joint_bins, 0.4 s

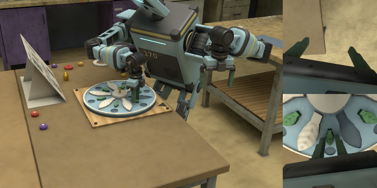R joints 112 -1 -85 88 83 -94 -14, 438 89 49, -1 1 -100, -98 -20 1, 29. L joints 154 78 -100 98 -79 113 -115, 422 496 243, 0 0 -100, -69 72 0, 110. Torso joints 382. Base. Camera 1612 985 835, -72 -53 -46, -60 80 1

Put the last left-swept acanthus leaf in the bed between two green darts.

139 154 146 156 143 110 153 143 128 128 128 128 128 128 128 255 128 128 128 128
